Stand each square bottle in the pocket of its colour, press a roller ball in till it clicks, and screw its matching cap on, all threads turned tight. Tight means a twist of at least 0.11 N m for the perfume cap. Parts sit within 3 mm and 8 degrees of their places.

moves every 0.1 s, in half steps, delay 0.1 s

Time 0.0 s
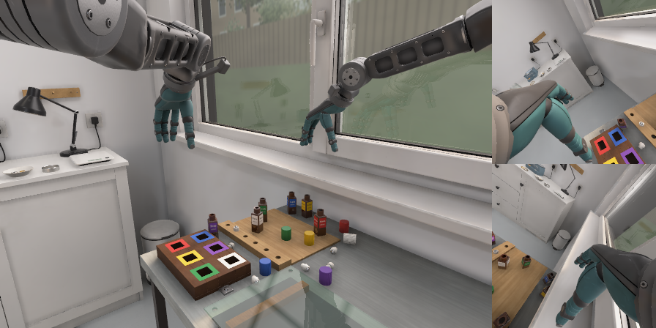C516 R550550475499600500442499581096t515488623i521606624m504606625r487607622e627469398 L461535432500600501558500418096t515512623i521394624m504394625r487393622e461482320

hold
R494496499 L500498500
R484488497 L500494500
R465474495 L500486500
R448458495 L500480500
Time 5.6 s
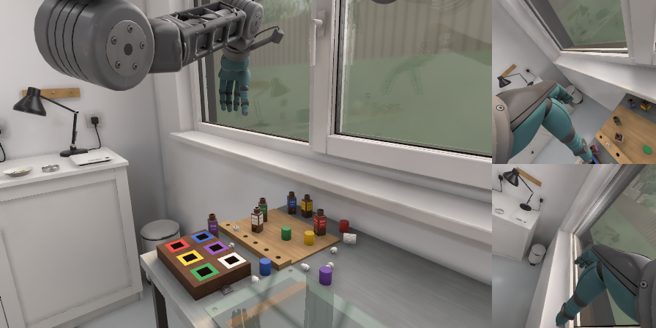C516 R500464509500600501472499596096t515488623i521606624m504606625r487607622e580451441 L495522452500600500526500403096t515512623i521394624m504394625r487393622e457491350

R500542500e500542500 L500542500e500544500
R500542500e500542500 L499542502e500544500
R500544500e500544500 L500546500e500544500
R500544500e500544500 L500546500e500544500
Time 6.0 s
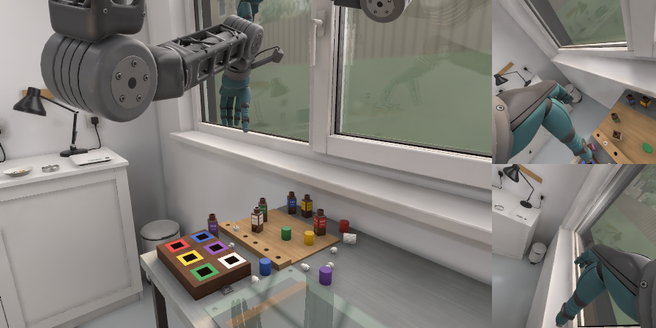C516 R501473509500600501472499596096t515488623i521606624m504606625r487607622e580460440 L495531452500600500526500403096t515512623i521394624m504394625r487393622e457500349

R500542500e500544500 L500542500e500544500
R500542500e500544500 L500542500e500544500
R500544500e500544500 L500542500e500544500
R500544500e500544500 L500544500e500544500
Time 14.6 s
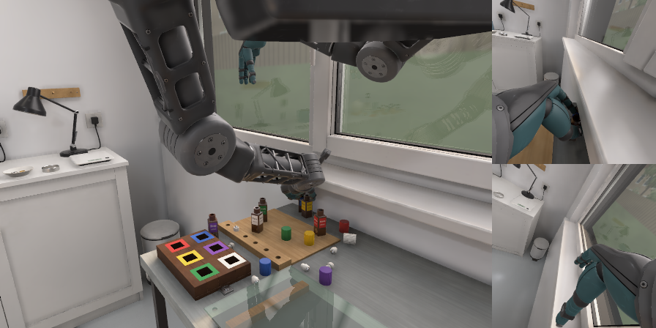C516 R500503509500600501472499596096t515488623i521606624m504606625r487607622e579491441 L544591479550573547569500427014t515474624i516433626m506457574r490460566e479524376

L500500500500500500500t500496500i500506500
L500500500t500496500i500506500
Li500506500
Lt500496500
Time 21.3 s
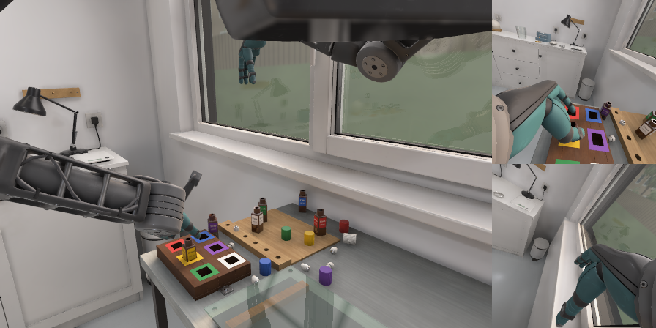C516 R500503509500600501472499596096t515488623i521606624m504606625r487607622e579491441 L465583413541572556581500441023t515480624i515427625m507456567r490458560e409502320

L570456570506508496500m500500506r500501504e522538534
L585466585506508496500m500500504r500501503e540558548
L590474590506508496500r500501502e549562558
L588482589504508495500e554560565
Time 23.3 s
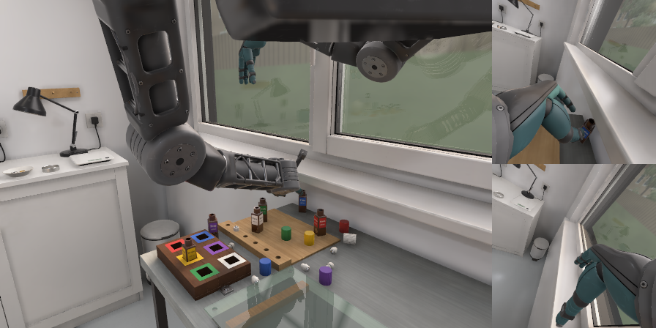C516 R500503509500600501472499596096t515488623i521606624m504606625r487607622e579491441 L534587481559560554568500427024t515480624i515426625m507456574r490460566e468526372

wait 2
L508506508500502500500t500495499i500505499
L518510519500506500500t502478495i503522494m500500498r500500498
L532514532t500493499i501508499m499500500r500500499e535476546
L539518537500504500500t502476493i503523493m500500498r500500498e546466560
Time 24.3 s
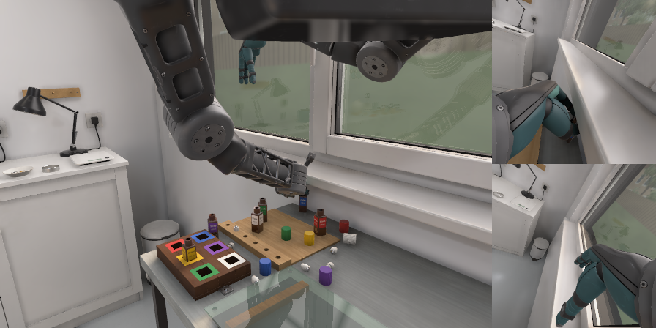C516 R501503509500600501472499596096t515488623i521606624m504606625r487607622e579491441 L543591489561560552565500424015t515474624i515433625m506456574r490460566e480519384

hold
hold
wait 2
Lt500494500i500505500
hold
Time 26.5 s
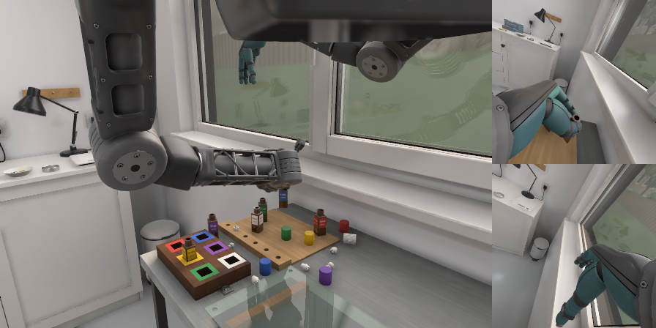C516 R501503509500600501472499596096t515488623i521606624m504606625r487607622e579491441 L523576467547560564581499441004t515467624i516440625m507456568r490460559e452526366

L410438436502472501500i502514495m500500497e438494442
L407440439500472500500m500500497r500499499e442490444
L404446440500472500500m500499498e446486444
L401452441502470501500e448484444
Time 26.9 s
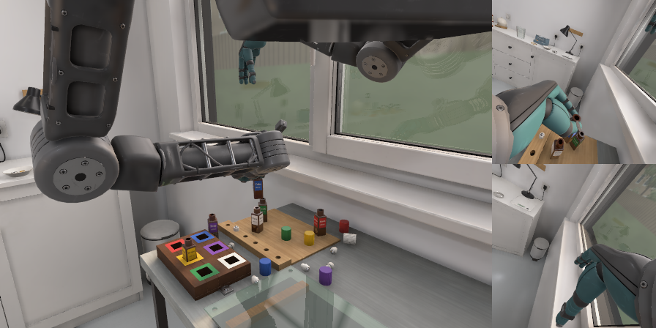C516 R501503509500600501472499596096t515488623i521606624m504606625r487607622e579491441 L503563454534560572591499458004t515466624i516440625m507456564r490458557e439525354

L398468440502468501500r500499499e454482445
L397490442502464501500e462484446
L405526447502464501500e479490454
L420560458500468500500e496500459
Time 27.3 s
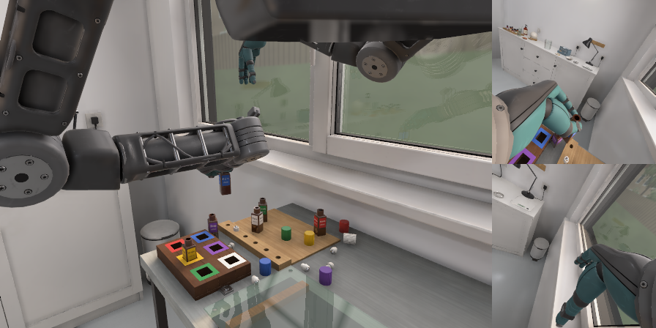C516 R500503509500600501472499596096t515488623i521606624m504606625r487607622e579491441 L479557441514560579598500482004t515467624i516440625m507455563r490457556e428521340

L447582472500478500500e522514455
L470586484t502488496i502511496e536520459
L490574493t502487496i502513496e538520469
L495554498i502513495e534516478
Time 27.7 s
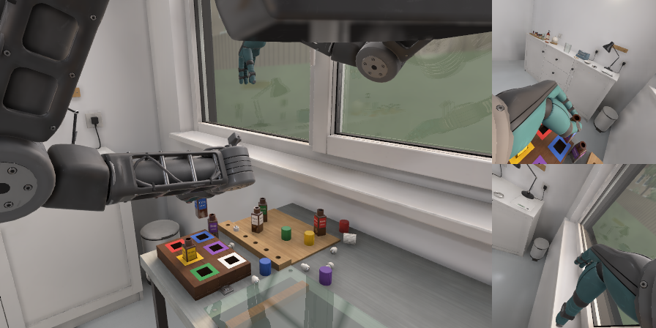C516 R500503509500600501472499596096t515488623i521606624m504606625r487607622e579491441 L469571436504560580600500495004t515467624i516440625m507455563r490457556e431523334

L498534499t502487496i502514495
L501522498t502488497i502513496
L500510500t502492498i501508498
Lt502494498i501506498r500500501
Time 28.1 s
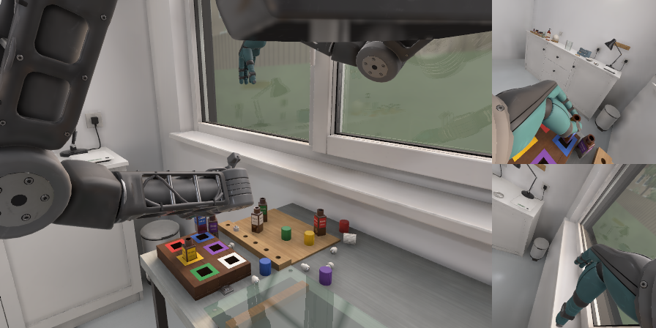C516 R500503509500600501472499596096t515488623i521606624m504606625r487607622e579491441 L468580435504560580600500495004t515467624i515440625m507455563r490457556e436526331

Lm500501501
Lr500501502
Lm500501502
hold
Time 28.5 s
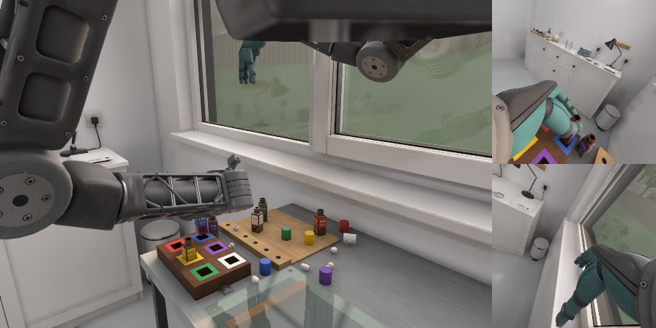C516 R500503509500600501472499596096t515488623i521606624m504606625r487607622e579491441 L468580435504560580600500495005t516467624i516439625m507456564r490457557e436526331

hold
L502506501497498501500
L502512501
L504514502497498501500
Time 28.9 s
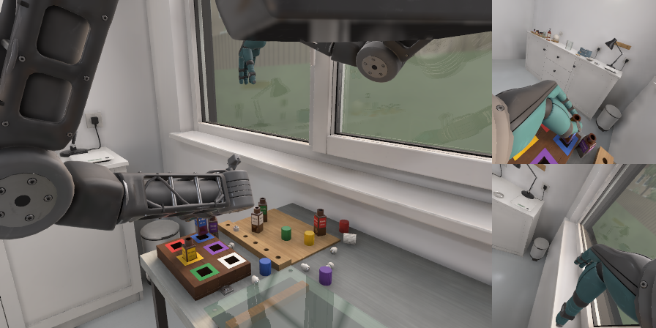C516 R501503509500600501472499596096t515488623i521606624m504606625r487607622e579491441 L469582435503561579600500496005t516467624i516439625m507456565r490458558e437526331

L500514500t500494499
L500514500
L500512500
hold
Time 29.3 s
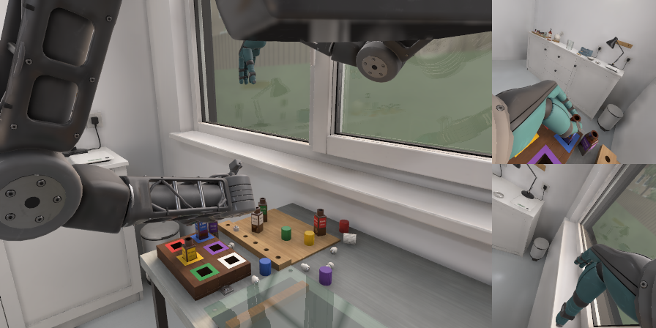C516 R500503509500600501472499596096t515488623i521606624m504606625r487607622e579491441 L469584436503561579600500496005t516467624i516439625m507456565r490458558e438527332

hold
L500500500
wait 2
L500508500
L500516500
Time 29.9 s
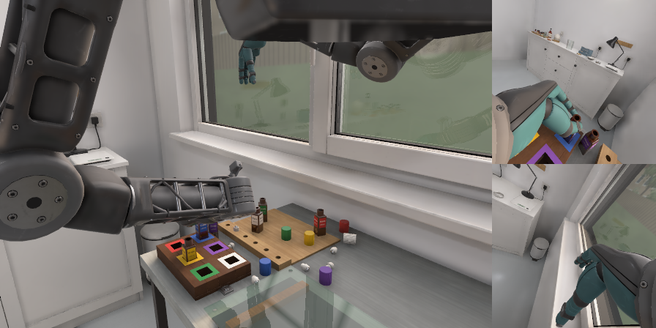C516 R500503509500600501472499596096t515488623i521606624m504606625r487607622e579491441 L469585435503561579600500496005t516467625i516439625m507456565r490458558e439527332

L500520500
L500520500e514506498
L500516500e517508490
L500512500e516506489
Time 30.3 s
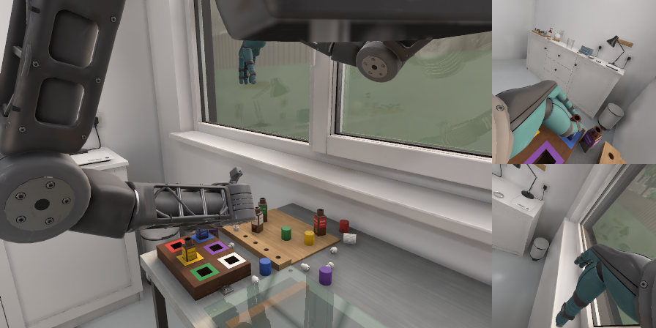C516 R500503509500600501472499596096t515488623i521606624m504606625r487607622e579491441 L469589436503561579600500496005t516467625i516439625m507456565r490458558e440528332

Le510502493
hold
hold
hold
hold
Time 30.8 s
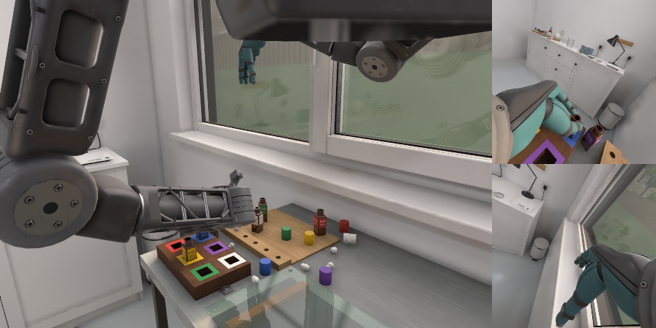C516 R500503509500600501472499596096t515488623i521606624m504606625r487607622e579491441 L469590436503561579600500496007t516469625i515439625m507456565r490458558e442528330

Lt500497499i500503499
Lt500501500i500501500
Lt500502500i500498500
L500498500t500504500i500496500
L500488500t500511500i500489500m500500502r500501502
L500476500497502501500t500511500i500489500m500501505r500501505
L499468502491514500500t500508500m500500504r500501506
L499468508481528503500t500503500m499500506r500501505
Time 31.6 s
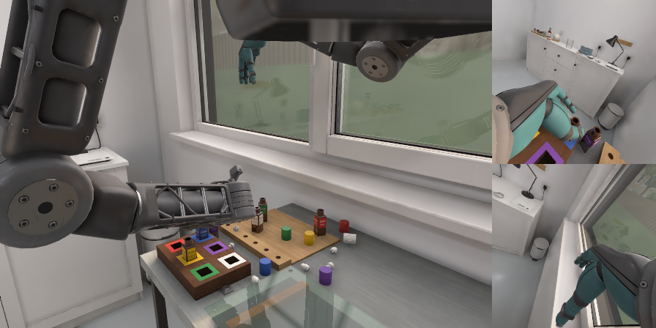C516 R501503509500600501472499596096t515488623i521606624m504606625r487607622e579491441 L469587436504562578600501495021t515479625i516428625m507457568r490459561e442528330

L497472516469548506500m499500505r500501503e427464512
L502476525458562510500r500500502e415454528
L504482530455570517500t500499500m500500502e419452545
L511484535455574522500r500500501e434454561
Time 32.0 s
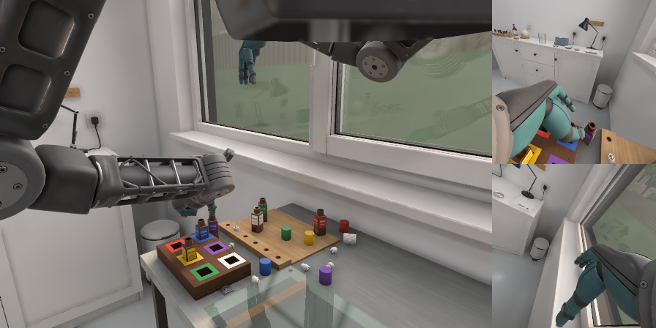C516 R500503509500600501472499596096t515488623i521606624m504606625r487607622e579491441 L470582439525582552589501454024t515480625i516426625m506457574r490460565e425519335

L514488539457576529500e449458571
L514492539461574533500e465462579
L515498535468572538500e479470578
L516500529474568539500e488474571
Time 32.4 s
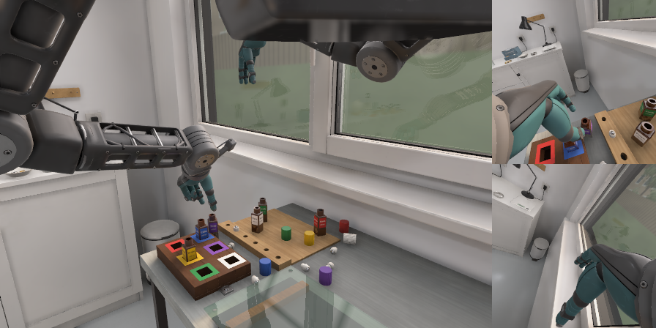C516 R500503509500600501472499596096t515488623i521606624m504606625r487607622e579491441 L473581445521597514554501416023t515479625i516426625m506457574r490460566e417511350

L515502522480560535500
L511504516487548529500
L509510510494530519500
L507510505498516510500
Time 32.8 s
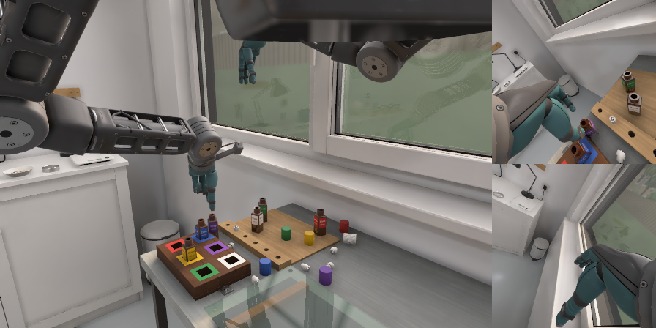C516 R500503509500600501472499596096t515488623i521606624m504606625r487607622e579491441 L474581448503600501524500403023t515479625i516426625m506457574r490460566e417509358

L503508503498506504500
L499502502499502502500
hold
hold
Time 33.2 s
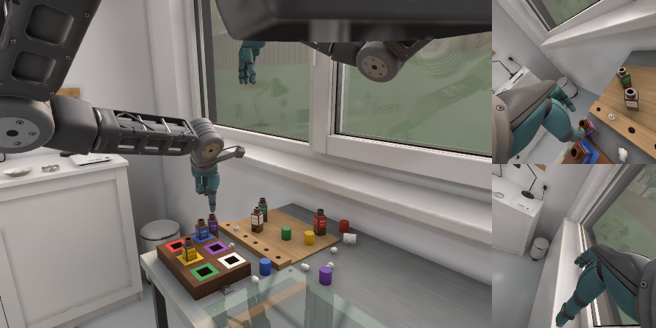C516 R500503509500600501472499596096t515488623i521606624m504606625r487607622e579491441 L475582449500600500519500402023t515479625i516426625m506457574r490460566e418509360

hold
L500514500
L502530501
L503548499500498500500
L503556499
L498550499
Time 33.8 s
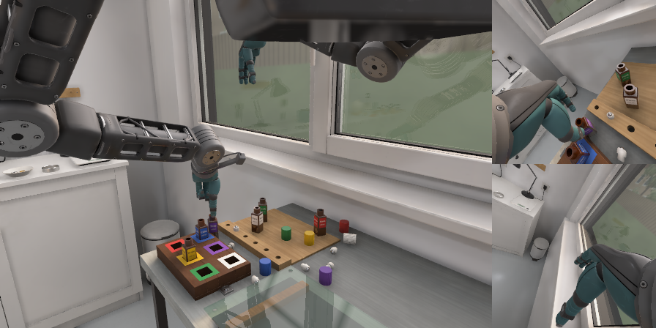C516 R501503509500600501472499596096t515488623i521606624m504606625r487607622e579491441 L475589449500600500520500402023t515479625i516426625m506457574r490460566e421512360

L500534500
L500516500e502500505
L500506500
hold
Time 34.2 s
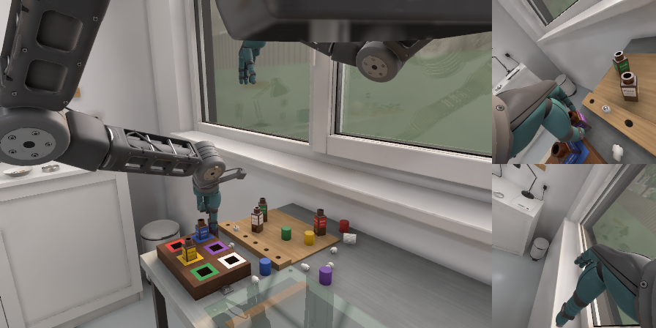C516 R501503509500600501472499596096t515488623i521606624m504606625r487607622e579491441 L475596449500600500520500402023t515479625i516426625m506457574r490460566e423513361

hold
hold
Lt499494500i499504500
hold
Lt500494500i500504500
